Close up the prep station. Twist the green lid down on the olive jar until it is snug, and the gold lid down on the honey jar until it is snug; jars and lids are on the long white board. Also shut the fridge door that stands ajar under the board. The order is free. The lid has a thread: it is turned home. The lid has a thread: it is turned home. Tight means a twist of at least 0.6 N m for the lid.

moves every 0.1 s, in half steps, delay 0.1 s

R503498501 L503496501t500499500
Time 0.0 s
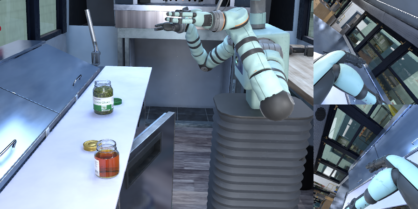C519 R508540661493486401402520504081t513490603i518589604m503590605e567599737 L508516521405491530530495595081t513510603i518411604m503411605e583575491

R502514496506500501500t500501500i500499500 L496506501498502497500i500501500
R499538488513500505500t500510503i500494502m500496501 L486520500494504492500t500490503i500506502m500504501
R496558481520502508500t500502501i500498501m500497500 L477528499492504488500t500498501i500502501m500503500
R496572476526502509500t500501501i500498501m500497500e517530483 L473534499490504485500i500502501m500503500
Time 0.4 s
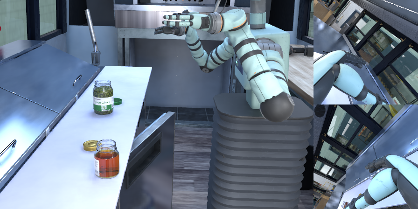C519 R507546659493493401402518506080t513494605i518586605m503588606e568600736 L506519520405496532532496595080t513506605i518414605m503412606e583576491

R501580473528502509500e521534478 L470540499489506484500
R503588469531502510500 L467544498490508482500
R506598467534502511500 L464546498489508481500
R511604466535502512500 L462550497485508479500
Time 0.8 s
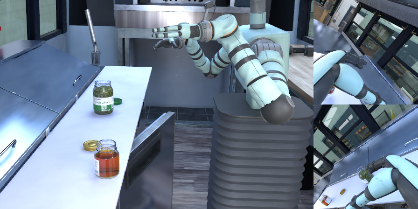C519 R507566652491514401401508510080t513493604i518585606m503586605e573607731 L498529520407511536536500593080t513507604i518415606m503414605e584578492

R515606463537502511500 L460554498485508479500
R520608462537504511500e542544459 L460556498485508479500
R524608461538504513500e550546453 L458558500486508476500
R529608461538502513500e556540454 L457558498485508474500
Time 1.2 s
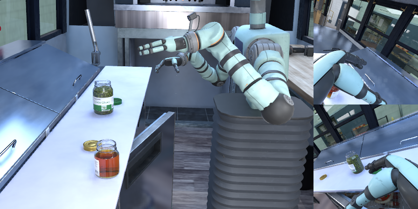C519 R510592644486540409401496514080t513493604i518585606m503586605e582617724 L488543520413530539542503591080t513507604i518415606m503414605e584578492

R532606461537502511500e559532455 L457558498483510475500
R535604463537502511500 L457560501483510475500
R537600465535502512500 L457562501485510474500
R538592467531502510500 L456560499483510475500
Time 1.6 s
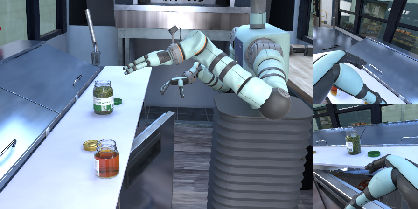C519 R517617635480562424402483512080t513493604i518585606m503586605e596624714 L478558519424551540550506587080t513507604i518415606m503414605e581574491

R537596469528502509500 L456560499483510475500
R535606473526502509500e558506467 L457560501485508474500
R528612481521502505500e547502473 L458560502486508476500
R519612489512502504500e536502475 L460558501484510477500
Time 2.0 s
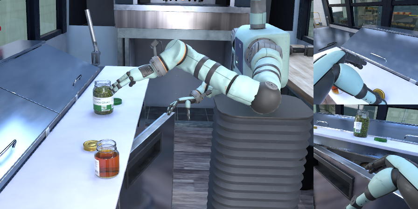C519 R524640629474575439404474509080t513493604i518585606m503586605e610627705 L468574518439570537557506582080t513507604i518415606m503414605e574570491

R503592498507500503500e513502484 L461556500484510477500
R482564510e486504497 L462554502485508479500
R462534519e462502509 L465552502485508479500
R447510525 L467550501486508480500
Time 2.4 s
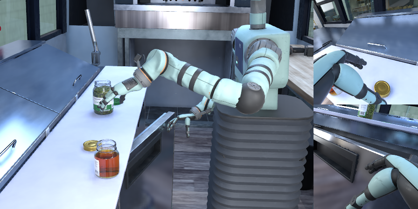C519 R523659629473577442404472508080t513493604i518585606m504586606e613628701 L460588518455583532564504577080t513507604i518415606m503414605e563572495

R442498528 L470546502487506482500
R445496526 L472544502487506482500
R445496523 L474540501489506484500
R443496523 L478534500490506485500
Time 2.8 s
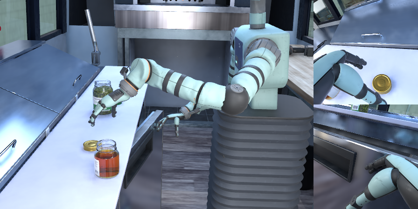C519 R510660634473577442404472508080t513493604i518585606m503586606e602628705 L453599518470592526568502573080t513507604i518415606m503414605e554575501

R440496522 L484526501492504488500
R438496519 L490516502494502495500
R438496516 L497508502496502498500
R441496514m500501499e440486508
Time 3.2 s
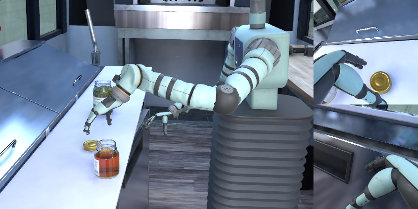C519 R496660638473577442404472508080t513493604i518585606m504585606e589626708 L450605518478595522570500571080t513507604i518415606m503414605e548576505

R446496510e445486504
R454496507e453488499
R472496505e469492497
R491496504e487496499
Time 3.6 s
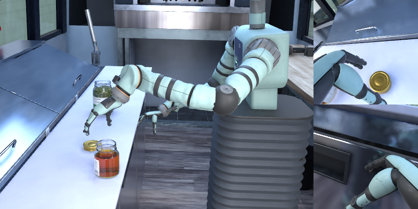C519 R485660640473577442404472508079t513493604i518585606m504584605e577623709 L450606518478595522571500571080t513507604i518415606m503414605e548577505

Rm499503500e494498499
hold
Rm499506500
hold
Rm499507499
Rm499507499 L501494504
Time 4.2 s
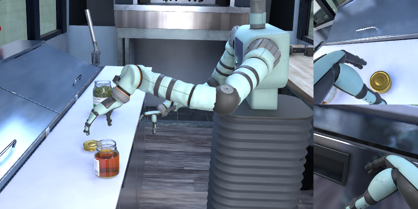C519 R484659640473577442404472508078t513493604i518585606m504582606e576623709 L450606518478595522571500571080t513507604i518415606m503414605e548577506

Rm499508499
hold
Rm499509498 L501496502
hold
R503498501m499510498 L500500500
R523494501m498510498 L496512498
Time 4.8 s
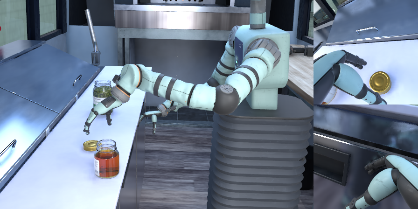C519 R484659640473577442404472508079t513493604i518585606m504583606e576623709 L450605518478595522571500571080t513507604i518415606m503414605e548577506

R543482499500498500500 L489524495
R557450497500490493500m500500499 L487530492500498500500
R558418496498482487500m501495501 L488534494
R544396496497474482500m501494501 L489532498
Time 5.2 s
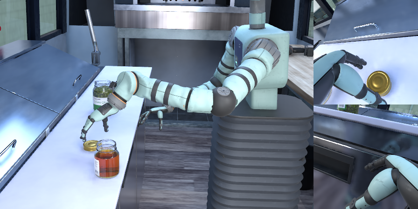C519 R493652639478578441403475504081t513493604i518585606m502591604e580622713 L447612516478595522570500571080t513507604i518415606m503414605e546579507

R528384498497470478500e413410582 L490528502t500497500i500501500m500503500
R519380496497468475500 L493524505t500496500i500503500m500504500
R518384497498468477500 L496520505t500496500m500504500
R518394497498472480500 L499512503t500497501i500501500m500501500
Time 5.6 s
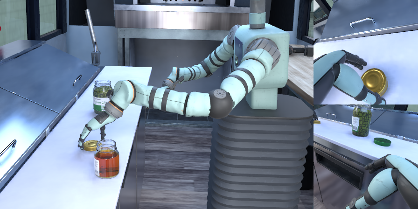C519 R500628638504578438402491483080t513493604i518585606m503586605e566605729 L444619516478595522570500571074t513504605i518417606m503417605e545582510

R515414497499478484500 L501502502500500500500t500488501i500507501m500504500
R510450498499488491500 L504498502t500496500i500504500m500505500
Lt500499499
Lt500501499i500501499m500505500
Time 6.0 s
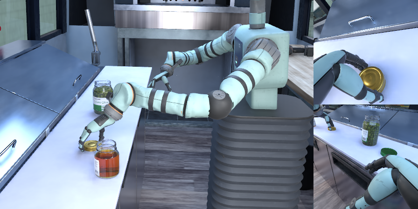C519 R503613638519577439404500471080t513493604i518585606m503586605e555589735 L444620517478595522570500571062t513496605i518423606m504420605e544582511

Lt500498499i500502499m500505500
Lt500496500i500503500m500505500
Lt500496500i500505500m500505500
Lt500495500i500505500m500505500
Lt500501500i500499500m500505500
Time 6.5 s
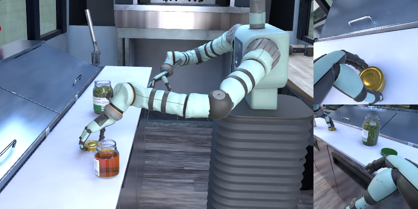C519 R503614638519577439404500470080t513493604i518585606m503586605e555589735 L444620517478595522570500571056t513495605i518426605m504426605e545582511

Lt500492500i500504500m500502500
Lt501478498i500513499m500506499
Lt502466493i499521497m500510498
Lt502465492i499522497m500512498
Lt503465491i499524496m500513498
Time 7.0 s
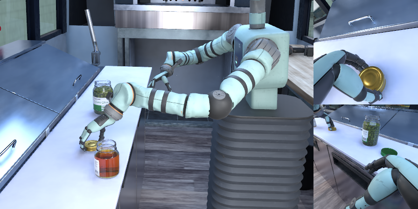C519 R503614638519577439404500470080t513493604i518585606m503586605e555589735 L444620517478595522570500571053t513493605i518427605m504427605e545582511

hold
hold
Lm500513498
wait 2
R501496502
R504494502 L503498501
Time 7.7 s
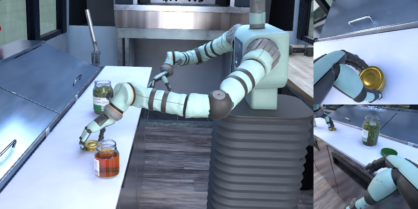C519 R503614638519577439404500470080t513493604i518585606m503586605e555589735 L444620517478595522570500571052t513492604i517427605m503428605e545582511

hold
hold
L503496501
R500498500 L506484505
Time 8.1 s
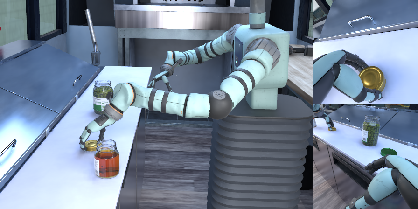C519 R503613638519577439404500471080t513493604i518585606m503586605e555588736 L444620517478595522570500571052t513492604i517427605m503428605e545582511

L511472512500502500500
L521470534500506500500
L533476558500510500500
L540484572500514500500
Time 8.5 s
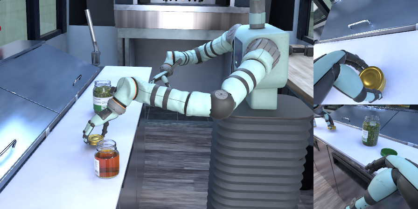C519 R503613638519577439404500470080t513493604i518585606m503586605e555588736 L447616522479595522572500569052t513492604i517427605m503428605e546582509

L542492582502516499500
L544496591502518499500t501465491m501513498
L544498599500520500500
L541496601500520500500
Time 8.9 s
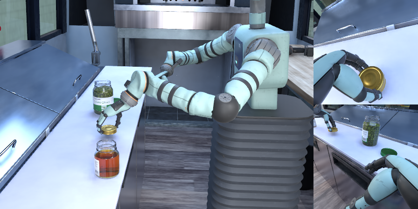C519 R503613638519577439404500470080t513493604i518585606m503586605e555588736 L457615541482595525580500559052t512492604i517428605m503428605e549584508

L537496603502520499500
L531496600502520499500
L527498596502518499500
L523502586502516499500
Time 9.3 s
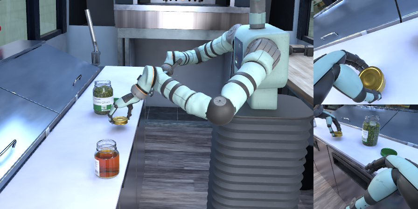C519 R503613638519577439404500470080t513493604i518585606m503586605e555588736 L464614563485595527588500547052t511492604i517428605m503428605e547588512

L517504578502516499500
L513510561500512500500e481510525
L510516542500508500500t504465491
L506514523
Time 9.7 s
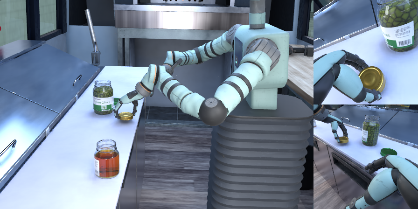C519 R503613638519577439404500471080t513493604i518585606m503586605e555589736 L467617578489595528593500538052t511492604i517428605m503428605e543591518

L502512506
L502508499
L502502499t502473495i500518498m500510498
Lt501491500i500506500m500504500
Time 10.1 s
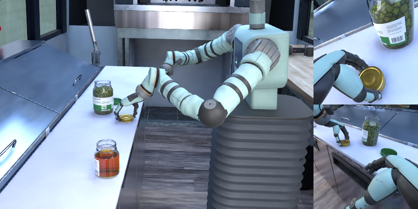C519 R503613638519577439404500471080t513493604i518585606m503586605e554589736 L468620580489595528593500537052t512492604i517427605m503428605e542593520

L503498501t500501500i500499500m500499500
Lt500501500
Lt500501500i500498500m500498500
Lt500501500i500498500m500497500
Lt500505499i500494500m500493500
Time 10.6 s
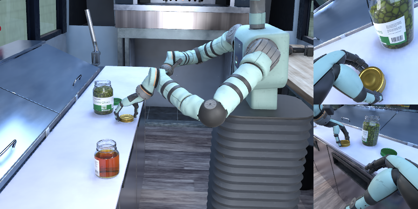C519 R503613638519577439404500471080t513493604i518585606m503586605e554589736 L468620580489595528593500537057t512495604i518426605m503426605e543593520

Lt500510499i500490500m500487500
Lt500510500m500484500
Lt501506500m500485499
Li500501500m500490499
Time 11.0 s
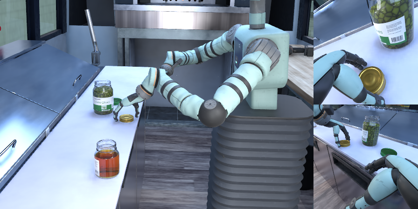C519 R503613638519577439404500470080t513493604i518585606m503586605e554589736 L468620580489595528593500537076t512504604i518416605m504415605e543593520

Li500501500m500499499
Lm500506500
Lm500509501
Lm500507501
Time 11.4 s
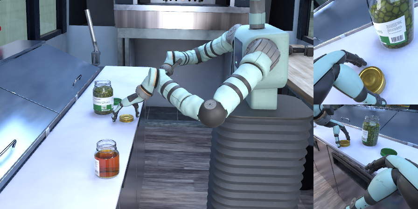C519 R503613638519577439404500470080t513493604i518585606m503586605e554589736 L468620580489595529593499537080t513505604i518416605m503409604e543593520

hold
Lm500504500
L503494498
L508474487501500502500
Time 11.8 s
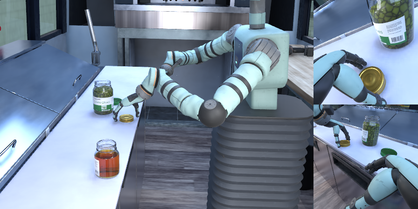C519 R503613638519577439404500471080t513493604i518585606m503586605e554589736 L468620580489595529593500537077t513506604i518416605m504416605e543593520

L514452471503496505500t500501500i500498500m500498500
L525444441508488512500t500505499i500494499m500493500
R503496498m500499500 L534446416513480518500i500495499
R498492487504498502500 L540458399519474524500
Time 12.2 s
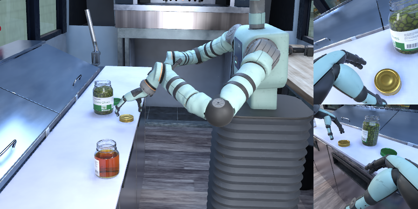C519 R502613638519577439404500470080t513493604i518585606m503586605e554589736 L471610570481593532590504543081t513508604i518412605m504413605e547590513

R490486475508494504500 L541472391521470527500
R475476454515492507500 L539482383522468531500
R462468434520488511500 L536486376523466533500
R456468419525484515500 L534488370524464535500
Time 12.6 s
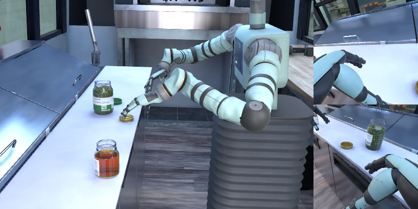C519 R498610631519582446406499466080t513493604i518585606m503585605e547587730 L479604546454580539576513563081t513510603i518411604m504410605e570587498

R452468409529484517500 L529492366525462536500
R448472404531484517500 L523498365525460536500
R446478401533482519500 L519504365525460536500e578560536
R447484403530482518500 L514508369525462536500e553564546
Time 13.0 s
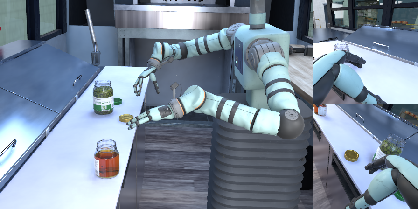C519 R487605611514594468412497453080t513493604i518585606m503585605e529578708 L483603517425556536552515584081t513510603i518411604m504410605e596592497

R450490406529482517500 L508512375524462535500e526570552
R452498414527484518500 L504516386522464531500e501570555
R458504422524486517500 L498518395520466530500e483566556
R467504438519488514500 L495516409518470526500
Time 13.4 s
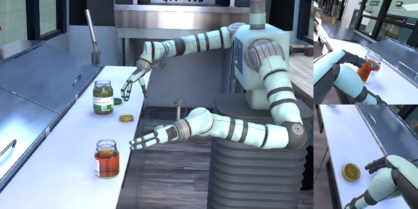C519 R475604591505599491419499441080t513493604i518585606m503585605e521568680 L483605489407530521525508597081t513510603i518411604m504410605e603605506

R476504455514492510500 L494516424516476523500
R490502478 L496512452510482515500
L500506478505490507500
L501500494502496503500
